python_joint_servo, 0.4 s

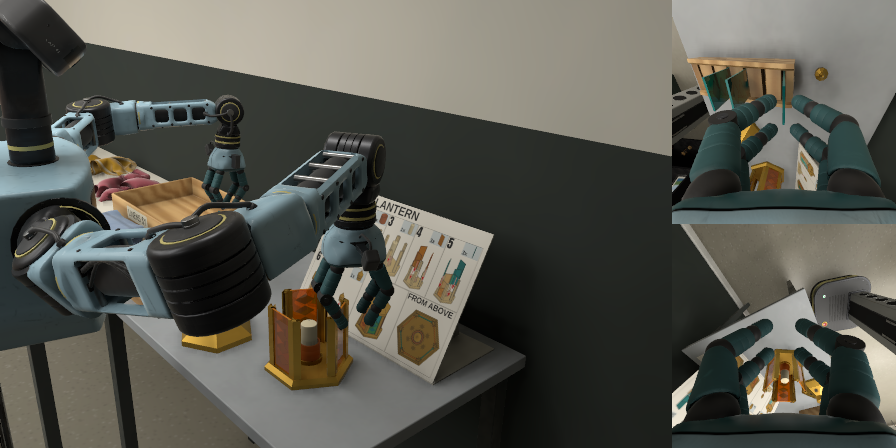R joints 127 67 -113 111 -73 95 53, 427 -291 271, 0 0 -100, -98 18 0, 22, tips 18 -19 131, 19 20 131, -19 19 131, -19 -19 131. L joints 108 73 -106 86 -82 97 27, 454 451 202, -11 -3 -99, 96 26 -11, 15, tips 18 15 131, 19 -15 131, -19 -15 131, -19 15 131. Torso joints 698. Base. Camera 61 -1004 704, 40 84 -35, 90 -43 1
right.servo_j([2.210, 1.161, -1.972, 1.946, -1.280, 1.658, 0.933])
right.gripper.move(0.022)
right.move_thumb(0.018, -0.019, 0.131)
right.move_index(0.019, 0.020, 0.131)
right.move_middle(-0.019, 0.019, 0.131)
right.move_ring(-0.019, -0.019, 0.131)
left.servo_j([1.883, 1.280, -1.847, 1.495, -1.437, 1.699, 0.469])
left.gripper.move(0.015)
left.move_thumb(0.018, 0.015, 0.131)
left.move_index(0.019, -0.015, 0.131)
left.move_middle(-0.019, -0.015, 0.131)
left.move_ring(-0.019, 0.015, 0.131)
torso.move(0.698)
base.move(0.000, 0.000, 0.000)

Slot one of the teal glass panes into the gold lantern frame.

right.move_thumb(0.018, -0.020, 0.131)
right.move_ring(-0.019, -0.020, 0.131)
left.servo_j([1.883, 1.277, -1.846, 1.497, -1.436, 1.699, 0.474])
